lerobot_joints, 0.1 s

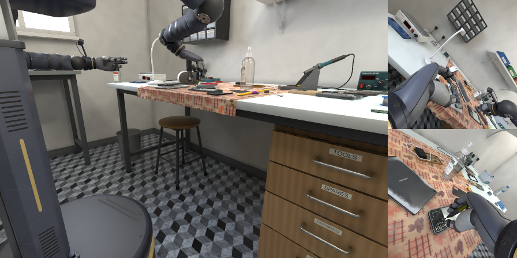R joints 58 27 -84 93 23 -108 122, 549 -187 817, 9 -12 -99, 50 -85 15, 16, tips 15 31 125, 23 61 126, 7 62 126, -10 40 66, -21 39 59. L joints -17 27 7 103 120 -36 -3, 471 230 904, 29 -96 0, -96 -29 0, 35, tips 15 -22 124, 24 -72 125, 6 -72 125, -10 -40 66, -22 -39 59. Torso joints 704. Base. Camera -283 -670 856, 82 49 -29, 52 -86 0
{"right_j1.pos": 57.7, "right_j2.pos": 26.9, "right_j3.pos": -84.1, "right_j4.pos": 92.8, "right_j5.pos": 22.7, "right_j6.pos": -108.0, "right_j7.pos": 122.5, "right_grip.pos": 17, "right_thumb_x.pos": 14.6, "right_thumb_y.pos": 31.0, "right_thumb_z.pos": 125.0, "right_index_x.pos": 23.5, "right_index_y.pos": 61.5, "right_index_z.pos": 125.6, "right_middle_x.pos": 6.7, "right_middle_y.pos": 62.5, "right_middle_z.pos": 125.7, "right_ring_x.pos": -9.7, "right_ring_y.pos": 40.0, "right_ring_z.pos": 65.8, "right_little_x.pos": -20.9, "right_little_y.pos": 39.0, "right_little_z.pos": 59.5, "left_j1.pos": -16.6, "left_j2.pos": 26.5, "left_j3.pos": 7.0, "left_j4.pos": 103.2, "left_j5.pos": 119.8, "left_j6.pos": -36.3, "left_j7.pos": -3.1, "left_grip.pos": 36, "left_thumb_x.pos": 15.4, "left_thumb_y.pos": -22.1, "left_thumb_z.pos": 124.1, "left_index_x.pos": 23.6, "left_index_y.pos": -72.0, "left_index_z.pos": 125.2, "left_middle_x.pos": 6.0, "left_middle_y.pos": -71.9, "left_middle_z.pos": 125.3, "left_ring_x.pos": -9.7, "left_ring_y.pos": -39.9, "left_ring_z.pos": 65.7, "left_little_x.pos": -21.6, "left_little_y.pos": -38.5, "left_little_z.pos": 59.3, "t1.pos": 703.5, "forward.pos": 0.0, "left.pos": 0.0, "turn_left.pos": 0.0}

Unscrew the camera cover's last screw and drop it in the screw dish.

{"right_j1.pos": 57.5, "right_j2.pos": 26.8, "right_j3.pos": -84.2, "right_j4.pos": 92.4, "right_j5.pos": 22.8, "right_j6.pos": -107.6, "right_j7.pos": 122.5, "right_grip.pos": 5, "right_thumb_x.pos": 14.6, "right_thumb_y.pos": 37.4, "right_thumb_z.pos": 124.9, "right_index_x.pos": 23.6, "right_index_y.pos": 56.1, "right_index_z.pos": 125.6, "right_middle_x.pos": 6.6, "right_middle_y.pos": 56.5, "right_middle_z.pos": 125.7, "right_ring_x.pos": -9.7, "right_ring_y.pos": 39.9, "right_ring_z.pos": 65.7, "right_little_x.pos": -20.6, "right_little_y.pos": 39.0, "right_little_z.pos": 59.7, "left_j1.pos": -16.5, "left_j2.pos": 26.6, "left_j3.pos": 6.8, "left_j4.pos": 103.1, "left_j5.pos": 119.7, "left_j6.pos": -36.2, "left_j7.pos": -3.0, "left_grip.pos": 36, "left_thumb_x.pos": 15.6, "left_thumb_y.pos": -22.1, "left_thumb_z.pos": 124.4, "left_index_x.pos": 23.6, "left_index_y.pos": -71.5, "left_index_z.pos": 125.2, "left_middle_x.pos": 6.0, "left_middle_y.pos": -72.0, "left_middle_z.pos": 125.3, "left_ring_x.pos": -9.8, "left_ring_y.pos": -39.9, "left_ring_z.pos": 65.7, "left_little_x.pos": -21.4, "left_little_y.pos": -39.0, "left_little_z.pos": 58.7, "t1.pos": 703.2, "forward.pos": 0.0, "left.pos": 0.0, "turn_left.pos": 0.0}
